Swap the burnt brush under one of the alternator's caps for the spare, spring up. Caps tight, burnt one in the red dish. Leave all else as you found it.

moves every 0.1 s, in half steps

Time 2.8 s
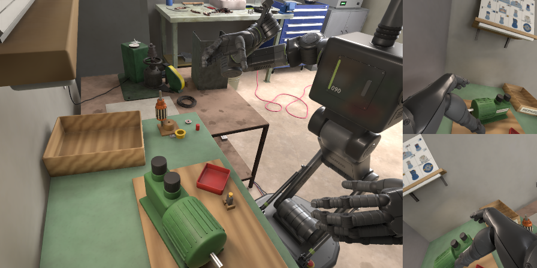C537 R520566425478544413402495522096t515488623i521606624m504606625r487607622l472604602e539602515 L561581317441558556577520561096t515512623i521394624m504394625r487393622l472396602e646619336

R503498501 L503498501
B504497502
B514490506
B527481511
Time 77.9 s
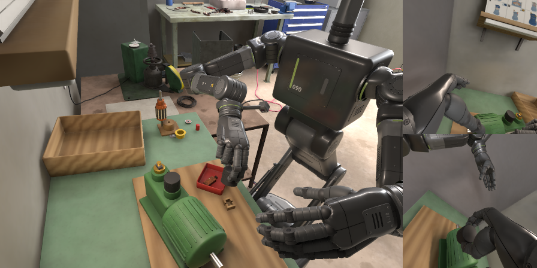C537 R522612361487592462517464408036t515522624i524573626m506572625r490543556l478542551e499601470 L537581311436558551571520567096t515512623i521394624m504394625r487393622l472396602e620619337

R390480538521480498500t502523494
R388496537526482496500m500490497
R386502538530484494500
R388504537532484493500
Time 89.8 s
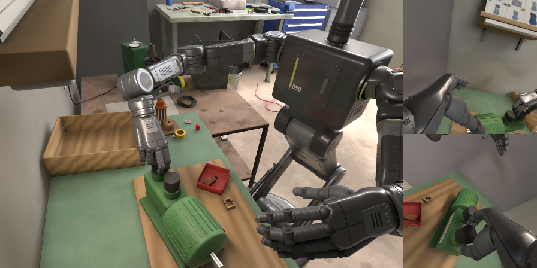C537 R476623377500600500551500414043t515518625i524575626m506576625r490540566l479539560e495580466 L537581311436558551571520567096t515512623i521394624m504394625r487393622l472396602e621619337

R503498501500462500500t500505500i500494500m500495500
Rt500501500i500498500
Rt501514497i500493498m500495498r500500499l500500499
Rt502528492i499487496m500489496r500500497l500500497
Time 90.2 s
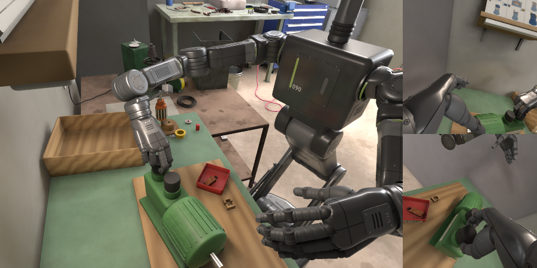C537 R476623377500600500560500420037t515520625i524572625m506572625r490540566l479540559e498580460 L537581311436558551571520567096t515512623i521394624m504394625r487393622l472396602e621619337

Rt503533489i498484495m500486495
R502496504t503529491i498485496m500488496r500500497l501500497
R502496504500510500500t502526492i498486497r500500497
R501496502500524500500t502524493i498487497m500489497r500500497l500500498
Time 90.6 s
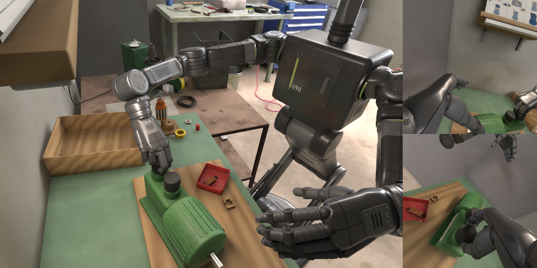C537 R476623377500600500559500419036t515521624i524572625m506572625r490540562l479540556e497580461 L537581311436558551571520567096t515512623i521394624m504394625r487393622l472396602e621619337

R501496502500552500500t502522494i498488497m500491497r500500497l500500498
R502496504498578501500t502520495i499489498m500492498r500500497l500500498
R502496504498592501500t502519496i499490498m500493498l500501498e476486574
R501496502500592500500t502518496r500501498l500501498
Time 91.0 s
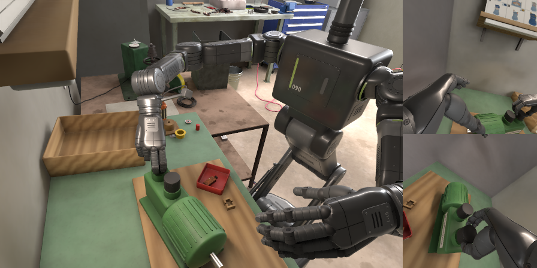C537 R476623377500600500516500401036t515521624i524572625m506572625r490540559l479540553e493580474 L537581311436558551571520567096t515512623i521394624m504394625r487393622l472396602e621619337

R501498502500592500500t502517496i498490498
R501498502500590500500m500493498l500501499e497480510
R501496502500592500500r499501499l500501499
R501496502500598500500t501519496i499489498m500492498
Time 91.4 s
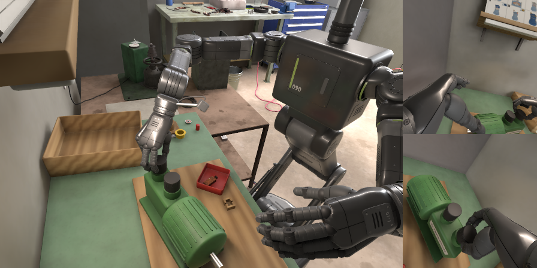C537 R476623377500600501448500415036t515521624i524573625m506572625r490541557l478542551e492575477 L537581311436558551571520567096t515512623i521394624m504394625r487393622l472396602e621619337

R501498502500606500500t501520495i499488497m500491497r500501499
R501498502500616500500r500502499
R501498502500620500500e529490406
R501496502500624500500
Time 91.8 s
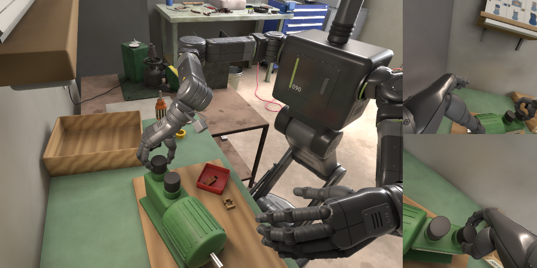C537 R476623377500600500403500477036t515521624i524572625m506572625r490543556l478542551e495573465 L537581311436558551571520567096t515512623i521394624m504394625r487393622l472396602e621619337

R501496502500622500500
R501496502500620500500e560504389
R501496502500610500500t503521495
R501496502500598500500
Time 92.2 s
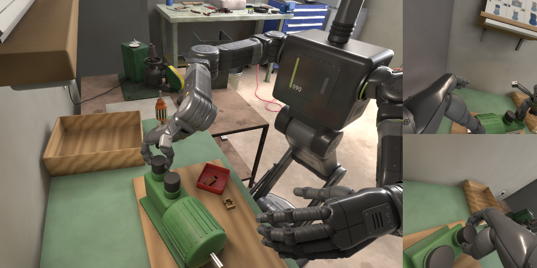C537 R476623376500600500415500552036t514521624i524572625m506572625r490543556l478542551e506574444 L537581311436558551571520567096t515512623i521394624m504394625r487393622l472396602e621619337

R502496504500582500500t502512498i499494499m500495499
R502496504500560500500t500501500i500499500m500499500
R502498504499530498500t500499500i500501500m500501500
R502498504499498498500t500499500i500501500m500501500
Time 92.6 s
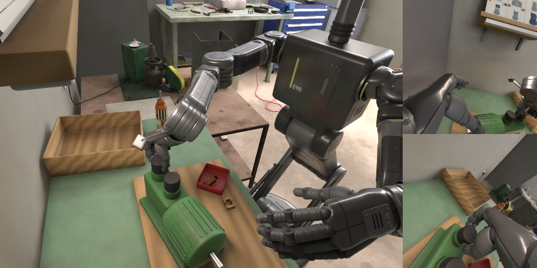C537 R476623376500600500437500578040t513519624i525573625m506574625r490543556l478542551e516575432 L537581311436558551571520567096t515512623i521394624m504394625r487393622l472396602e621619338

R500498504500468500500t501498500i500502500m500502500
R500498504500438500500t501497500i500502500e443496562
R500498504500416500500t500496500i500503500m500504500
R502498504499400498500t500497500m500502500r500499502l500499501
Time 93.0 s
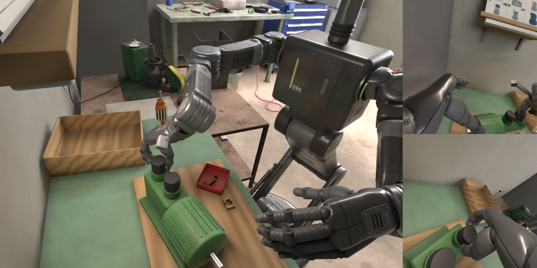C537 R476623377500600500410499543046t514516624i525576625m506577625r490543556l478542551e507574443 L537581311436558551571520567096t515512623i521394624m504394625r487393622l472396602e620619337

R502498504499388498500i499502500m500502500r500499504l501498505e438490603
R502498504500380500500t501500500r500497505l500499504
R502498504500378500500r500499506l500499503
R503498501499378498500l500500502e465506599
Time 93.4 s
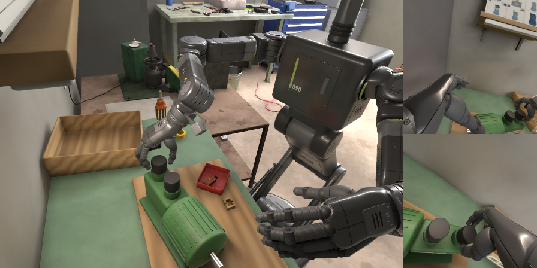C537 R476623377500600501407500462048t515515624i524578625m506578625r490540563l478540556e496573463 L537581311436558551571520567096t515512623i521394624m504394625r487393622l472396602e621619337

R501498502499380498500r500501503
R501496502497390499500r500500502l500500502e483502565
R499496503497402499500
R498494501497410499500r500499501l500500502
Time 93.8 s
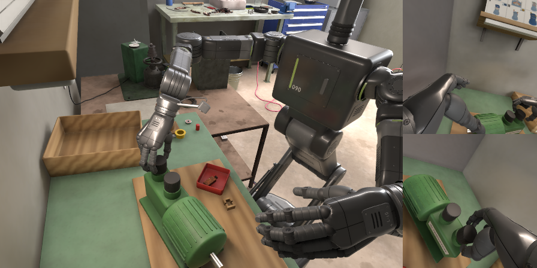C537 R476623377500600501457501410048t515515624i524578625m506578625r490541565l478540558e492574477 L537581311436558551571520567096t515512623i521394624m504394625r487393622l472396602e620619337

R500498500497412499500
R500498500497414499500r500500501l501500501
R501498502500412500500
R501498502500408500500l501499501
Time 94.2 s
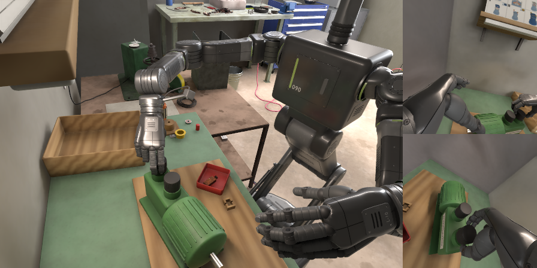C537 R476622377500600500508500400048t515515624i524578625m506578625r490540566l479540559e493579475 L537581311436558551571520567096t515512623i521394624m504394625r487393622l472396602e620619337

R501498502500406500500t500502500i500498500m500498500
R503498501498422501500t500505500i500495500m500495500
R503498503498448501500t500505500i500495500m500495500
R502498504498482501500t500505500i500495500m500495500
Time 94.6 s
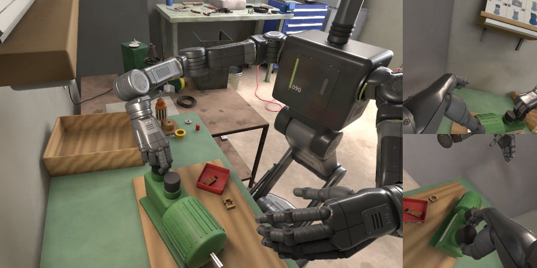C537 R476623377500600500559500419040t515519624i524573625m506574625r490540566l479539560e497581462 L537581311436558551571520567096t515512623i521394624m504394625r487393622l472396602e620619337

R500498504500512500500i500498500m500498500
R500498504501548502500t501520495i499491498m500492497r500500498l500500498
R500498504501576502500t503534489i498485496m499485494r500500497e476496573
R499498503500592500500t504534489i498484496m499484494r500500497l501500497
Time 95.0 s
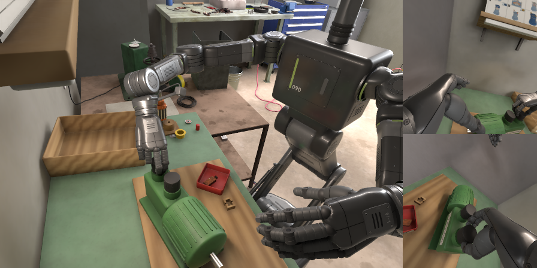C537 R476623377500600501525501403035t515522624i524572625m506572625r490540564l479539558e494581470 L537581311436558551571520567096t515512623i521394624m504394625r487393622l472396602e621619337

R501498502498592501500t503531490i498483496m500484495r500500497
R501498502498590501500t503528491i498484496m500485495r500500497l501501497
R501498502500590500500t502525493i498486497m500487496r500500497
R501498502499592498500t502522495i498488498m500489497r500500497l500500498
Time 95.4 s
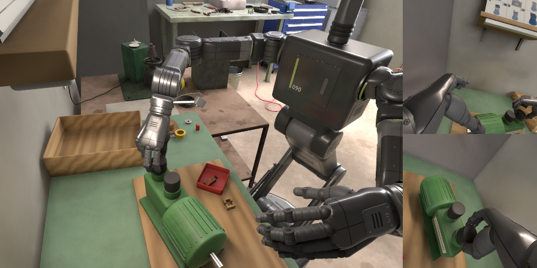C537 R476623377499600501472500404035t515522624i524572625m506572625r490540561l479540555e492576478 L537581311436558551571520567096t515512623i521394624m504394625r487393622l472396602e620619337

R501498502499596498500t502518496i498490498m500491498r500500497l500500498
R501498502500604500500t502516497i499491498l500500498
R501498502500616500500t502514497i499492498m500492498r500501498l500501498
R501498502500622500500t501513497
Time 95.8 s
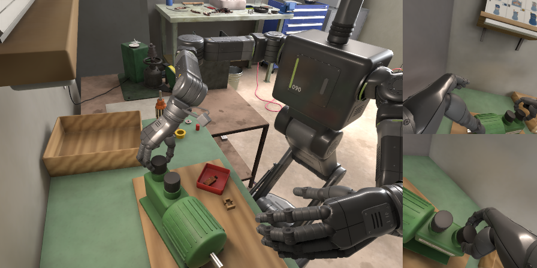C537 R476623377500600500410500456036t515521624i524572625m507572625r491541558l479540552e494574470 L537581311436558551571520567096t515512623i521394624m504394625r487393622l472396602e620619337

R501498502500622500500m500493498r499501498l500501499
R501498502500622500500t501516497m499492498r499501499l500501499e549500392
R501498502500620500500t502519496i498491498m499491497
R502498504502608499500t503521495i498490498r500502499
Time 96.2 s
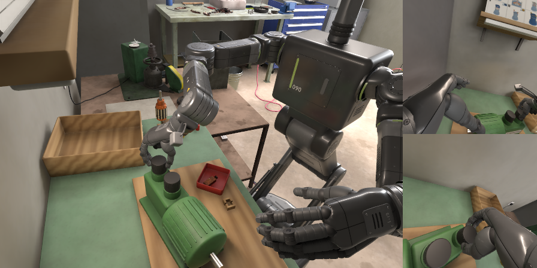C537 R476623376500600500407500536036t514520624i524571625m506572625r490542557l478541551e502574450 L537581311436558551571520567096t515512623i521394624m504394625r487393622l472396602e620619337

R502498504502598499500m500491497
R502498504500584500500t502513498i500494499m500494499r500501500
R502498504500560500500t500502500i500499500m500499500r500499500
R502498504500530500500t500499500i500501500m500501500
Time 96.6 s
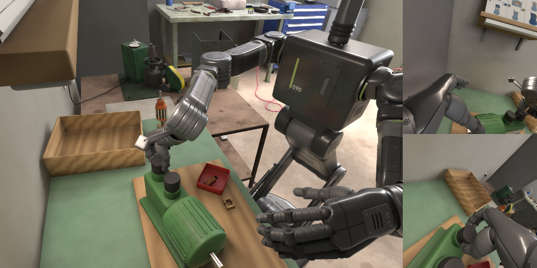C537 R476623377500600500436500577038t514519624i524572625m506573626r490542556l478541551e515575434 L537581311436558551571520567096t515512623i521394624m504394625r487393622l472396602e620619337

R502498504500500500500t500498500i500501500m500501500r500499500
R502498504500472500500t500498500i500502500m500502500
R500498504500440500500t500497500i500502500m500502500e444494559
R500498504500418500500t500497500i500504500m500505500r500499502l500499501
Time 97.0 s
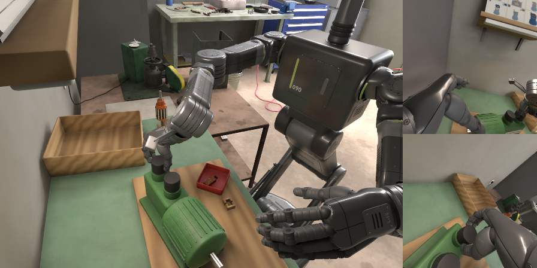C537 R476623376499600500419499558043t514517624i524575626m506575626r490542556l478541551e511575438 L537581311436558551571520567096t515512623i521394624m504394625r487393622l472396602e620619337

R500498504499400498500r500499504l500499503
R502498504499388498500m501502500l500499503
R502498504499380498500t501500500r500499506l501499506e444492605
R503498503498380501500
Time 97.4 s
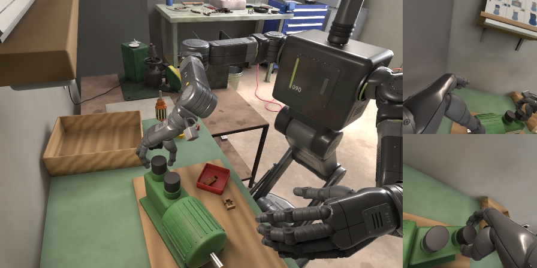C537 R476623377500600501401500485048t515515624i524578626m506578626r490540563l479539557e498574458 L537581311436558551571520567096t515512623i521394624m504394625r487393622l472396602e620619337

R503496501497380499500r500500504l500500503
R501498502499380498500r500500502l500500502e474510584
R499496503499388498500r500500502e483502565
R499498503497400499500
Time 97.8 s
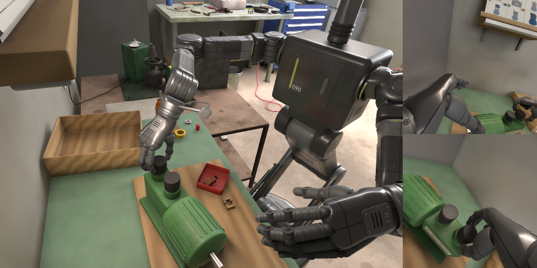C537 R476623377500600502435501424047t515516624i524578626m507578626r490540566l479539559e493574475 L537581311436558551571520567096t515512623i521394624m504394625r487393622l472396602e620619337

R498496501497410499500e496508528
R500500500497412499500
R500494500498412501500
R501498502498412501500
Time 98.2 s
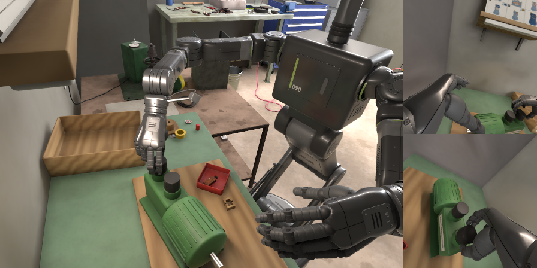C537 R476623377500600500499500400047t515516624i524578626m507578626r490540566l479539559e492577477 L537581311436558551571520567096t515512623i521394624m504394625r487393622l472396602e621619337

R501498502500408500500
R501500502500406500500t500501500i500498500m500498500
R503498501498420501500t500505500i500495500m500494500
R503498501498444501500i500495500
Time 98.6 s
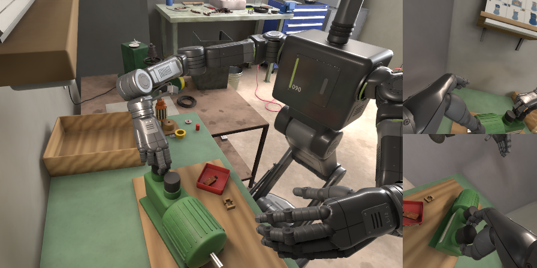C537 R476623377500600500554500416041t515518624i524574626m507574626r490540566l479539559e496581465 L537581311436558551571520567096t515512623i521394624m504394625r487393622l472396602e620619337

R502496504500470500500t500505500i500494500m500494500
R502496504t500502499i499498499m500498499
Rt501518496i499491498m499492497r500501498l500500499
Rt503532490i498485496m499486494r500500497l501500497
